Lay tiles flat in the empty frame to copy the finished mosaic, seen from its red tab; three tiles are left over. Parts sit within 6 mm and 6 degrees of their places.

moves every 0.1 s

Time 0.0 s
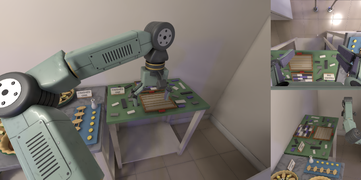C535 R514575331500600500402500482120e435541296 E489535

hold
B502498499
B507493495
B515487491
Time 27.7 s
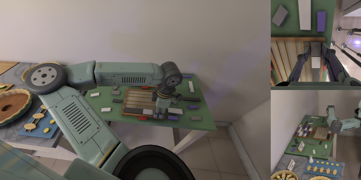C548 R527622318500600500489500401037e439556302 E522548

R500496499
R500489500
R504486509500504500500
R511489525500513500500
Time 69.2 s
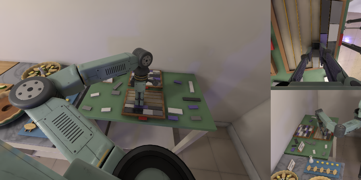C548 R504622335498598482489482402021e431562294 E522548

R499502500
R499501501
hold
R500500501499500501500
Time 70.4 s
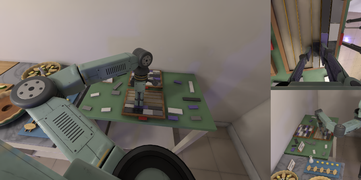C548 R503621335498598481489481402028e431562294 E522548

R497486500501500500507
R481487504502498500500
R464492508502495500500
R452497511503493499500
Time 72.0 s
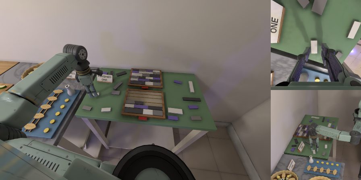C548 R435620351501600499526499404035e416566263 E522548

R498506501
hold
hold
hold
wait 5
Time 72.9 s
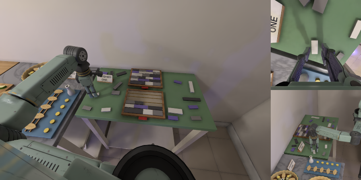C548 R434621351500600500526500404035e416567262 E522548

R501501502
R501503504500499500500
R500507503
R500509501
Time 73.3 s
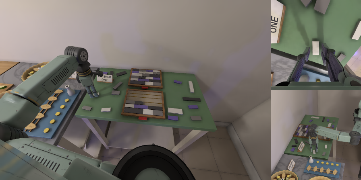C548 R435623352500600500527500404035e416568263 E522548

R500508501
R500505501
hold
hold
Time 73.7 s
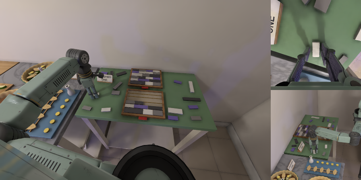C548 R435625352500600500527500404035e416569264 E522548

hold
R500500500500500500480
hold
hold
hold
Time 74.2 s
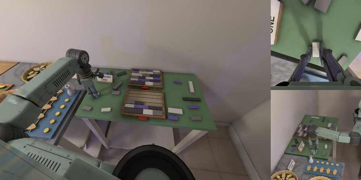C548 R435625352500600500527500404022e416569264 E522548

hold
hold
R500495500
R500485500500500500493
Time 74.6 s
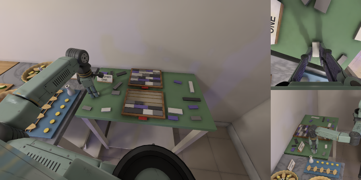C548 R435624352500600500527500404021e416569264 E522548

R507478498499501500504
R520478495498503500500
R533484493498505500500
R543491491497506499500
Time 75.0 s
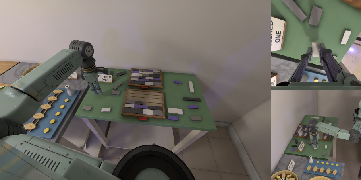C548 R445616350500600498522498402021e417564265 E522548

R546497490497506499500
R547500490497506499500
R548500489497506499500
R549500489497506499500
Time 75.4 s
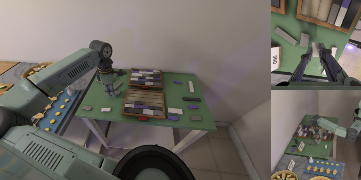C548 R465615345500600494513494401021e419562270 E522548

R548500489497506499500
R548501489496506499500
R547500490496506499500
R547500490497506499500
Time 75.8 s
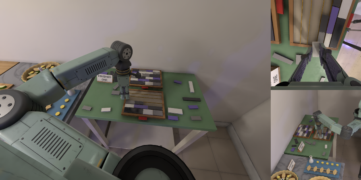C548 R484615341500599489505489401021e423560280 E522548

R548500490497506499500
R548500490497506499500
R546501490497506500500
R543502490497506500500
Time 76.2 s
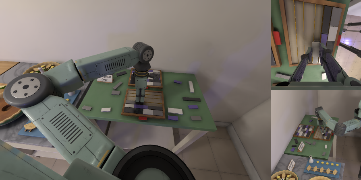C548 R506616336498599484495484401021e431558293 E522548

R536504492497506499500
R526507494498504499500
R515508497499502500500
R506506499500501500500
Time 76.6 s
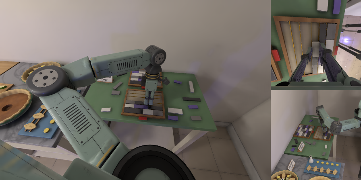C548 R516618334497598482490482402021e438559302 E522548

R502504500
R500502500
hold
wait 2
R500503500
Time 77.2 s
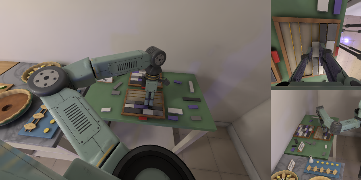C548 R516619334498598482489482402021e438559302 E522548

R500506500
R499506500
R499504500
R499503501
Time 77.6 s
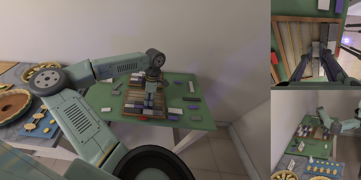C548 R516622334498598482489482402021e437560302 E522548

R499502501
hold
hold
R500500501500500500510
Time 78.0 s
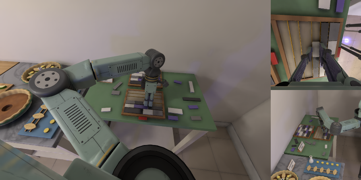C548 R516622334498598482489482402021e437561302 E522548

R500500501500500500507
hold
hold
R500496500
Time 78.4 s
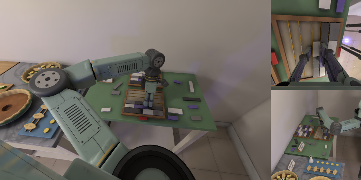C548 R516622334498598482489482402028e437561303 E522548

R500488500
R509485499500500500507
R526489497501499500500
R540495497503498500500
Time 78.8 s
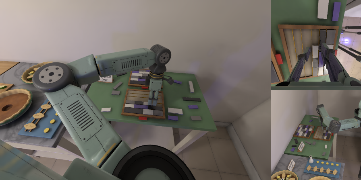C548 R523617333498599483490483402035e441558305 E522548

R547498496504497500500
R550500496504497499500
R550500496504497499500
R549500496504497499500
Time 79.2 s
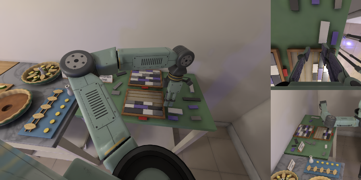C548 R544617332499599489495489401035e455554316 E522548

R550500496504497499500
R550500496504497499500
R550500496504497499500
R548501496504497499500
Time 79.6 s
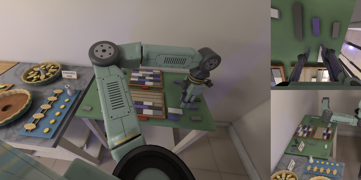C548 R566617330500600495499495400035e474551324 E522548

R545502496504497499500
R535506497504497500500
R524509498503498500500
R513510499502499499500
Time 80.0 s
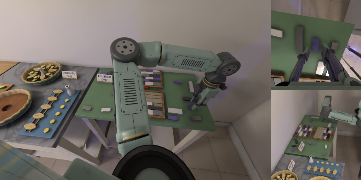C548 R579620328499600499503499400035e489550328 E522548

R505508500
R501504500
R500502500
hold
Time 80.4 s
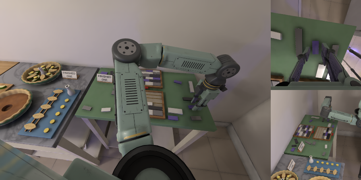C548 R580622328500600500503500400035e490551329 E522548

hold
hold
R500506500
R501511501
R501510501
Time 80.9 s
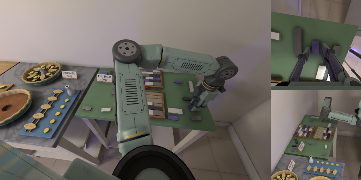C548 R580624329500600500503500400035e490552329 E522548

R501505500
hold
hold
hold
R499501500
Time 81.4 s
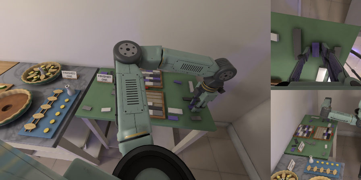C548 R581625329500600500503500400035e491553329 E522548

hold
hold
R500500500500500500480
hold
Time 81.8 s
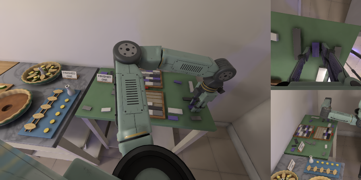C548 R580626329500600500503500400033e490553329 E522548

hold
hold
hold
hold
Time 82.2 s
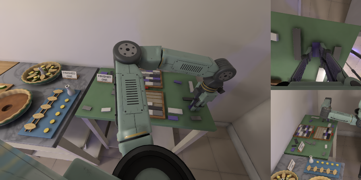C548 R580626329500600500503500400021e490553329 E522548

R500498500500500500493
R500490500500500500504
R498482501
R487478501499501500500
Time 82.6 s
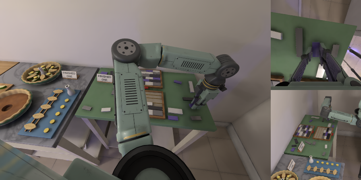C548 R580620329501600500503500400021e490551329 E522548

R473479502497502500500
R461486503496503500500
R455495503495503501500
R452500503495503501500
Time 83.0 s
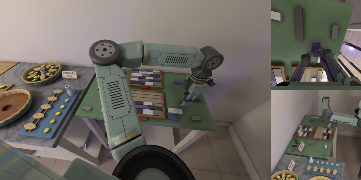C548 R562615330500600494498494400021e474550324 E522548

R453500503495504501500
R452500503495504501500
R453501503495504501500
R455502503495503501500
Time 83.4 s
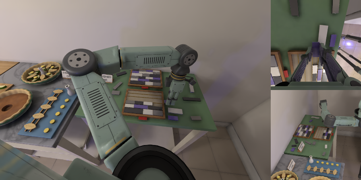C548 R542616331499599487493487401021e457554317 E522548

R459503502495503501500
R469506502496503501500
R479508502
R489508501499501501500
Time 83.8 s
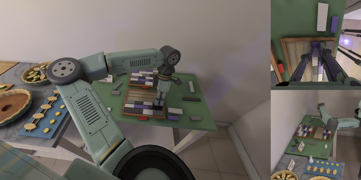C548 R529618332498598482490482402021e447557310 E522548

R496505500
R500502500
R501501500
hold
hold
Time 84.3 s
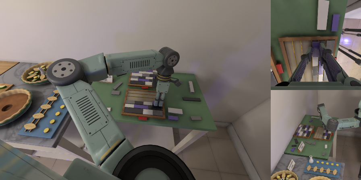C548 R529619332498598482489482402021e446558310 E522548

R500503500
R500506500
R500506500
R500505501
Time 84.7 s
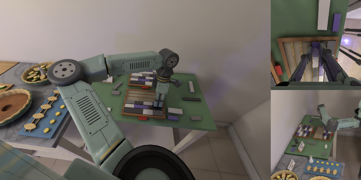C548 R529621332498598482489482402021e446559311 E522548

R500503501
hold
R500501501500500499500
hold
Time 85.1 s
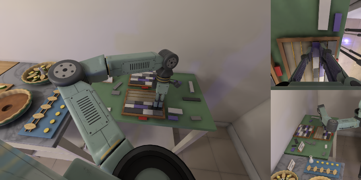C548 R529622332498598482489482402021e446559311 E522548

hold
R500501501500501500510
R500501501500501500507
R500500500500500500500
